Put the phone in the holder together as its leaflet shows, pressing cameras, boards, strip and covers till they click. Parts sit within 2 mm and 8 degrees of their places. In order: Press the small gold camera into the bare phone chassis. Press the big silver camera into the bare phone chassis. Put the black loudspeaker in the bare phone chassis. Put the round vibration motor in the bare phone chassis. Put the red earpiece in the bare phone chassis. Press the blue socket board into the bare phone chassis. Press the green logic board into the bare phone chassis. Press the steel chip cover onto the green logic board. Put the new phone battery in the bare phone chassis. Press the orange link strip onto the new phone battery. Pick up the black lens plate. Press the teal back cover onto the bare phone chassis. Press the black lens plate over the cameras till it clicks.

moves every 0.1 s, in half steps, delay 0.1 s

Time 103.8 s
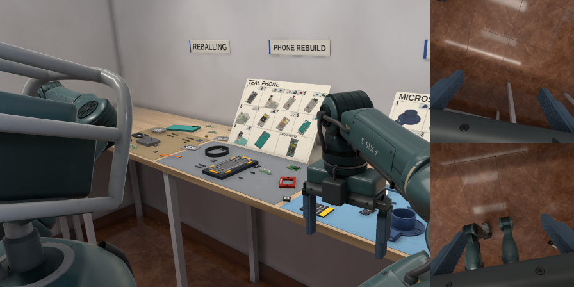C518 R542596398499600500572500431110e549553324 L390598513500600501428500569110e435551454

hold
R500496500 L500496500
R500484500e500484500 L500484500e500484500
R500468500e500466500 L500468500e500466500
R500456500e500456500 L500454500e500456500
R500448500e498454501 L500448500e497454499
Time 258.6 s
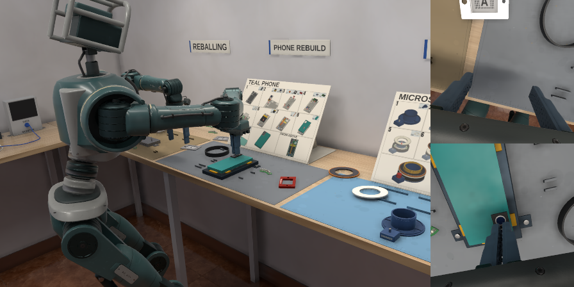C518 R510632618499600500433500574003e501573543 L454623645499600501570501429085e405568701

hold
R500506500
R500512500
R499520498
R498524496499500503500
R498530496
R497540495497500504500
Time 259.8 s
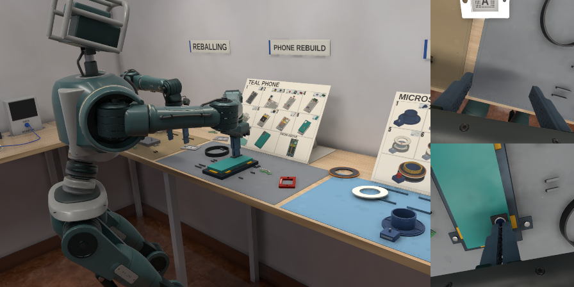C518 R510634618499600500433499574003e501574544 L454623645500600501570501429085e405568701

R499502498500500500500
R500496500
R500494500
R500494500
R500496500
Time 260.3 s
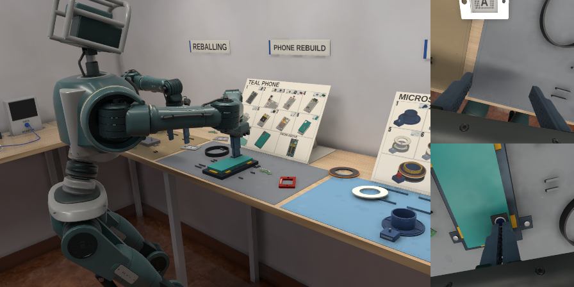C518 R510633618499600500433500574003e501574543 L454623645499600501570501429085e405568701

hold
hold
R499482498
R498462492
R496448469
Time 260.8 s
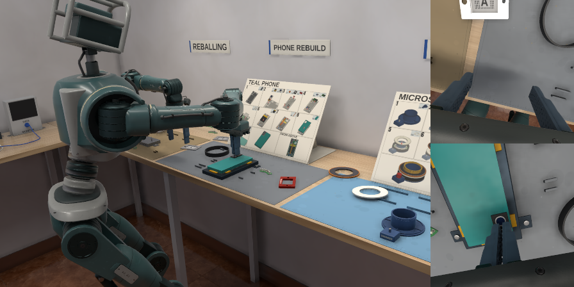C518 R510631618499600500433499574003e501573543 L454623645499600501570501429085e405568701

R491444442500500500540
R487448415500500500540
R483456397500500500535
R481464398
R484470408
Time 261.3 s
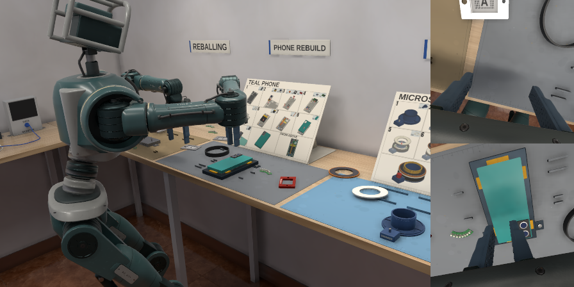C518 R507618603499600500433499574023e505566525 L454623645499600500570501429085e405568701

R488478426
R490484443
R494490465
R497496481
R498500492
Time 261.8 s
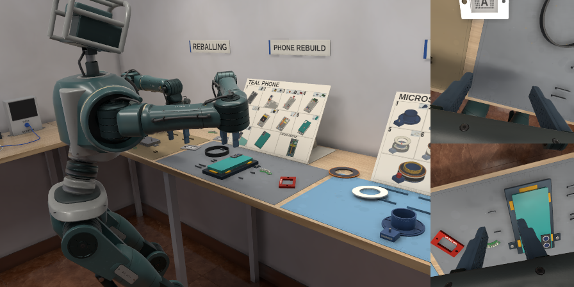C518 R504611582499600500433499574045e505564507 L454623645499600501570501429085e405568701

hold
R500500500
hold
hold
hold
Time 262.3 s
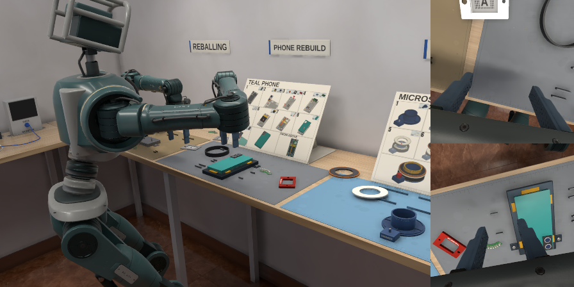C518 R503611581499600500433499574045e505564506 L454623645499600501570501429085e405568701

hold
hold
hold
hold
hold
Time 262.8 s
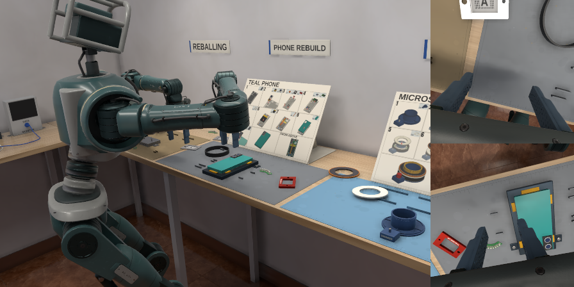C518 R503611581499600500433499574045e505564506 L454623645499600501570501429085e405568701

done
